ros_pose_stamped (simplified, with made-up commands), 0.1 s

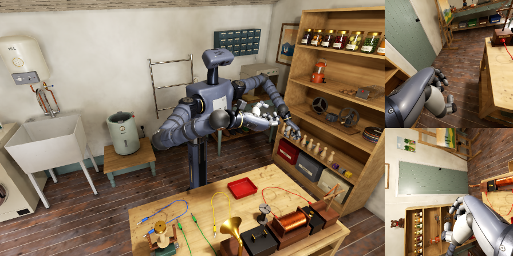R 564 -205 1479, -9 97 23, 80 21 -56, 14, tips 17 27 107, 17 68 108, 6 44 74, -10 40 66, -21 39 60. L 440 401 1002, 9 -35 -93, -97 -26 0, 14, tips 17 -26 106, 17 -68 108, 7 -44 74, -10 -40 66, -21 -40 59. Base. Camera 895 -862 1798, -67 54 -50, 64 76 -4
right_pose: {position: {x: 0.5644, y: -0.2046, z: 1.4786}, orientation: {x: -0.535, y: -0.311, z: -0.328, w: 0.714}}
right_gripper: {position: 0.0140}
right_thumb: {thumb_x: 0.0169, thumb_y: 0.0268, thumb_z: 0.1067}
right_index: {index_x: 0.0172, index_y: 0.0676, index_z: 0.1077}
right_middle: {middle_x: 0.0061, middle_y: 0.0439, middle_z: 0.0741}
right_ring: {ring_x: -0.0098, ring_y: 0.0403, ring_z: 0.0663}
right_little: {little_x: -0.0212, little_y: 0.0391, little_z: 0.0596}
left_pose: {position: {x: 0.4403, y: 0.4014, z: 1.0023}, orientation: {x: 0.779, y: -0.600, z: 0.144, w: 0.112}}
left_gripper: {position: 0.0144}
left_thumb: {thumb_x: 0.0170, thumb_y: -0.0263, thumb_z: 0.1062}
left_index: {index_x: 0.0173, index_y: -0.0676, index_z: 0.1076}
left_middle: {middle_x: 0.0065, middle_y: -0.0439, middle_z: 0.0738}
left_ring: {ring_x: -0.0101, ring_y: -0.0403, ring_z: 0.0657}
left_little: {little_x: -0.0214, little_y: -0.0396, little_z: 0.0592}
base: {forward: 0.0000, left: 0.0000, turn_left: 0.000}

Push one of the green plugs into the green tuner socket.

right_pose: {position: {x: 0.5852, y: -0.2244, z: 1.4841}, orientation: {x: -0.444, y: -0.121, z: -0.315, w: 0.830}}
right_gripper: {position: 0.0146}
right_thumb: {thumb_x: 0.0166, thumb_y: 0.0262, thumb_z: 0.1066}
right_index: {index_x: 0.0171, index_y: 0.0677, index_z: 0.1077}
right_middle: {middle_x: 0.0060, middle_y: 0.0439, middle_z: 0.0742}
right_ring: {ring_x: -0.0098, ring_y: 0.0404, ring_z: 0.0669}
right_little: {little_x: -0.0205, little_y: 0.0391, little_z: 0.0595}
left_pose: {position: {x: 0.4404, y: 0.4015, z: 1.0027}, orientation: {x: 0.779, y: -0.600, z: 0.144, w: 0.112}}
left_gripper: {position: 0.0142}
left_thumb: {thumb_x: 0.0169, thumb_y: -0.0267, thumb_z: 0.1062}
left_index: {index_x: 0.0170, index_y: -0.0675, index_z: 0.1076}
left_middle: {middle_x: 0.0065, middle_y: -0.0439, middle_z: 0.0739}
left_ring: {ring_x: -0.0102, ring_y: -0.0402, ring_z: 0.0656}
left_little: {little_x: -0.0219, little_y: -0.0397, little_z: 0.0586}
